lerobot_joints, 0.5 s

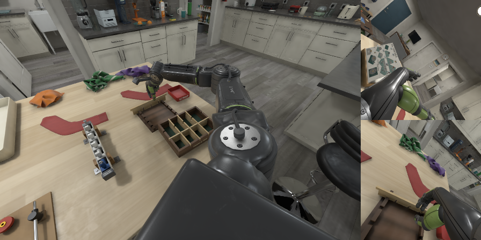R joints 72 70 -79 77 61 -55 43, 552 -528 101, -2 1 -100, 89 -46 -2, 16, tips 15 31 124, 24 62 125, 6 62 125, -10 41 66, -22 39 59. L joints 62 26 -22 133 14 -91 128, 506 139 530, 73 -67 8, -68 -74 2, 96, tips 15 12 123, 21 -106 124, 4 -106 125, -13 -107 122, -28 -104 102. Torso joints 461. Base. Head -57 46. Camera 67 -70 585, 37 -58 -72, -84 -54 0
{"right_j1.pos": 71.8, "right_j2.pos": 69.7, "right_j3.pos": -78.7, "right_j4.pos": 77.0, "right_j5.pos": 61.3, "right_j6.pos": -54.6, "right_j7.pos": 43.1, "right_grip.pos": 17, "right_thumb_x.pos": 15.0, "right_thumb_y.pos": 31.0, "right_thumb_z.pos": 124.4, "right_index_x.pos": 24.2, "right_index_y.pos": 62.1, "right_index_z.pos": 125.4, "right_middle_x.pos": 6.2, "right_middle_y.pos": 62.2, "right_middle_z.pos": 125.0, "right_ring_x.pos": -9.9, "right_ring_y.pos": 40.6, "right_ring_z.pos": 65.7, "right_little_x.pos": -21.6, "right_little_y.pos": 39.3, "right_little_z.pos": 59.1, "left_j1.pos": 62.1, "left_j2.pos": 26.1, "left_j3.pos": -22.1, "left_j4.pos": 132.7, "left_j5.pos": 13.6, "left_j6.pos": -90.9, "left_j7.pos": 127.5, "left_grip.pos": 100, "left_thumb_x.pos": 15.0, "left_thumb_y.pos": 12.0, "left_thumb_z.pos": 123.1, "left_index_x.pos": 21.1, "left_index_y.pos": -105.6, "left_index_z.pos": 124.2, "left_middle_x.pos": 4.0, "left_middle_y.pos": -106.2, "left_middle_z.pos": 125.3, "left_ring_x.pos": -12.6, "left_ring_y.pos": -106.9, "left_ring_z.pos": 121.5, "left_little_x.pos": -28.1, "left_little_y.pos": -104.4, "left_little_z.pos": 102.2, "t1.pos": 461.1, "forward.pos": 0.0, "left.pos": 0.0, "turn_left.pos": 0.0, "pan.pos": -57.3, "tilt.pos": 46.3}

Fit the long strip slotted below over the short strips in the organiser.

{"right_j1.pos": 71.2, "right_j2.pos": 64.8, "right_j3.pos": -77.5, "right_j4.pos": 66.8, "right_j5.pos": 68.8, "right_j6.pos": -48.7, "right_j7.pos": 27.1, "right_grip.pos": 17, "right_thumb_x.pos": 15.1, "right_thumb_y.pos": 30.8, "right_thumb_z.pos": 124.4, "right_index_x.pos": 24.2, "right_index_y.pos": 62.1, "right_index_z.pos": 125.4, "right_middle_x.pos": 6.2, "right_middle_y.pos": 62.2, "right_middle_z.pos": 125.0, "right_ring_x.pos": -10.0, "right_ring_y.pos": 40.4, "right_ring_z.pos": 64.9, "right_little_x.pos": -21.3, "right_little_y.pos": 39.3, "right_little_z.pos": 59.1, "left_j1.pos": 62.1, "left_j2.pos": 26.1, "left_j3.pos": -22.0, "left_j4.pos": 132.8, "left_j5.pos": 13.6, "left_j6.pos": -91.0, "left_j7.pos": 127.5, "left_grip.pos": 100, "left_thumb_x.pos": 15.0, "left_thumb_y.pos": 12.0, "left_thumb_z.pos": 123.1, "left_index_x.pos": 21.1, "left_index_y.pos": -105.6, "left_index_z.pos": 124.2, "left_middle_x.pos": 4.0, "left_middle_y.pos": -106.2, "left_middle_z.pos": 125.3, "left_ring_x.pos": -12.6, "left_ring_y.pos": -106.9, "left_ring_z.pos": 121.5, "left_little_x.pos": -28.2, "left_little_y.pos": -104.4, "left_little_z.pos": 102.2, "t1.pos": 461.1, "forward.pos": 0.0, "left.pos": 0.1, "turn_left.pos": 0.0, "pan.pos": -57.3, "tilt.pos": 46.3}
